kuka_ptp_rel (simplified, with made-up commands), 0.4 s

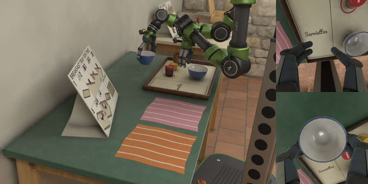R joints -27 27 80 27 -76 123, 615 89 138, 18 -2 -98, -15 -99 0, 106, tips 0 -62 146, 12 61 147, -12 60 147. L joints -12 -12 131 40 -104 118, 353 92 146, 0 0 -100, 0 -100 0, 49, tips 0 33 145, 12 -33 147, -12 -33 146. Torso joints 670. Base. Camera -333 1601 696, 50 -76 -41, -83 -56 4

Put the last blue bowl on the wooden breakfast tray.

R: PTP_REL {A1 5.78, A2 -11.84, A3 16.98, A4 1.40, A5 -5.71, A6 0.24}
R: GRIP(91.0)
L: PTP_REL {A1 0.05, A2 0.03, A3 -0.06, A4 0.03, A5 -0.01, A6 -0.04}
L: GRIP(49.1)
